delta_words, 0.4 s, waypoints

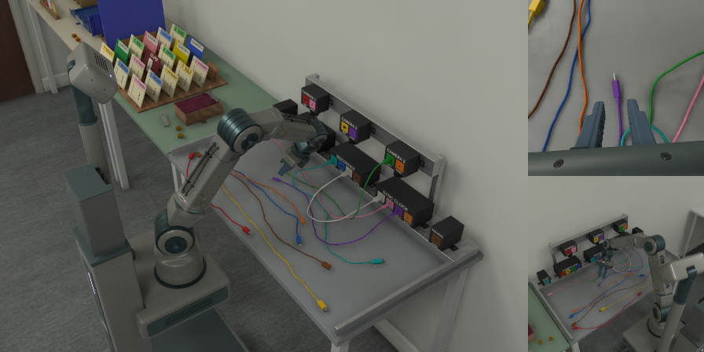R 45 1217 1592, -41 87 28, 57 1 82, 25. Base. Camera 1279, -1 62 79, 100 2 0

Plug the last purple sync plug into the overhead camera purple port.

R left 23 down 48 away 18 ccw 3
